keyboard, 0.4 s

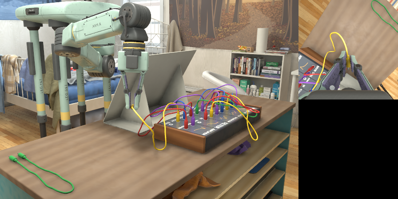R -50 217 827, -4 99 -13, -100 -3 6, 11. Base. Camera 368, 0 24 97, 100 0 0

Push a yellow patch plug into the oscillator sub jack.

> d58 r5 w6 k2 e28 l1 x2
